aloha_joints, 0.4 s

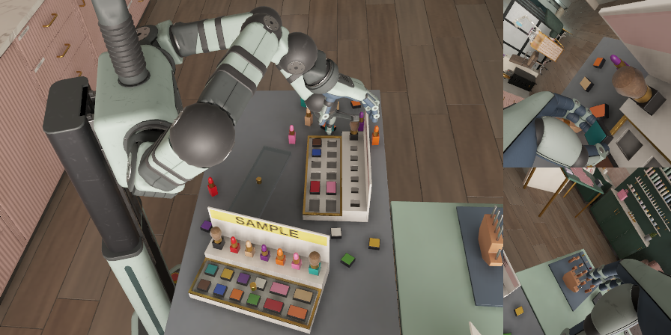R joints 156 39 63 114 73 -16 -19, 462 -190 449, 0 0 -100, 100 0 0, 81, tips 13 -10 103, 18 89 104, 3 90 105, -11 90 102. L joints 104 -9 28 77 65 -12 62, 534 173 80, -1 0 -100, -31 -95 0, 24, tips 13 -21 104, 20 -58 105, 5 -58 106, -8 -36 47. Torso joints 816. Base. Camera 217 -915 1120, 4 69 -72, 98 -17 -10
[1.816, -0.151, 0.494, 1.342, 1.127, -0.205, 1.085, 0.29, 0.013, -0.021, 0.104, 0.020, -0.058, 0.105, 0.005, -0.058, 0.106, -0.008, -0.036, 0.047, 2.714, 0.689, 1.091, 1.984, 1.282, -0.285, -0.325, 1.00, 0.013, -0.010, 0.103, 0.018, 0.089, 0.104, 0.003, 0.090, 0.105, -0.011, 0.090, 0.102, 0.816, 0.000, 0.000, 0.000]

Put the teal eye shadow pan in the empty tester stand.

[1.698, -0.215, 0.453, 1.178, 1.120, -0.229, 1.078, 0.11, 0.014, -0.031, 0.102, 0.019, -0.053, 0.104, 0.005, -0.052, 0.104, -0.008, -0.036, 0.047, 2.715, 0.689, 1.092, 1.985, 1.282, -0.286, -0.324, 1.00, 0.013, -0.010, 0.103, 0.018, 0.089, 0.104, 0.003, 0.090, 0.105, -0.011, 0.090, 0.102, 0.816, 0.000, 0.000, 0.000]
